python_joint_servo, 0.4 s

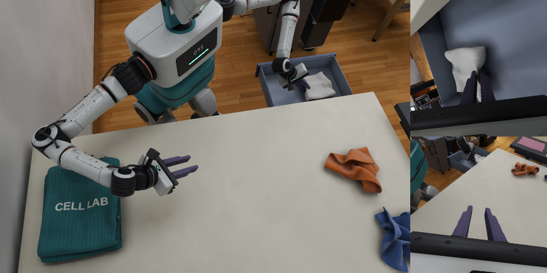R joints 131 92 -119 108 -43 78 -64, 384 -295 993, 14 75 -64, 98 -18 0, 32. L joints 82 67 -121 119 -153 80 36, 431 448 716, 40 53 -75, -45 -60 -66, 9. Torso joints 278. Base. Camera 672 -508 1871, -32 32 -89, 73 68 -2
right.servo_j([2.282, 1.609, -2.078, 1.882, -0.758, 1.362, -1.109])
right.gripper.move(0.032)
left.servo_j([1.426, 1.173, -2.109, 2.074, -2.663, 1.394, 0.636])
left.gripper.move(0.009)
torso.move(0.278)
base.move(0.000, 0.000, 0.000)

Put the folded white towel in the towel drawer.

right.servo_j([2.282, 1.608, -2.078, 1.881, -0.758, 1.361, -1.109])
left.servo_j([1.396, 1.151, -2.115, 2.067, -2.692, 1.400, 0.673])
left.gripper.move(0.028)
